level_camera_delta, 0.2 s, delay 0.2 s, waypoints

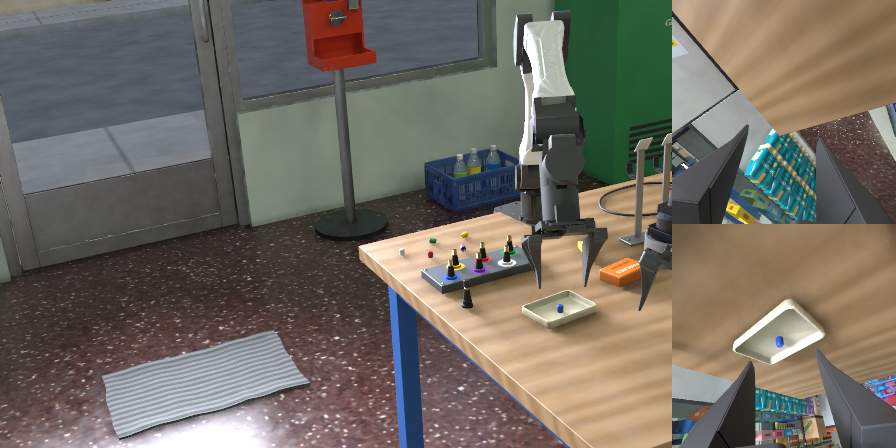R 306 649 1300, -3 88 -47, 100 0 -7, 68. L 384 576 1027, -44 89 -13, 81 34 -48, 75. Camera 700, -3 37 93, 100 9 0

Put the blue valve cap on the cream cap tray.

R500449516458501505507 L500500500
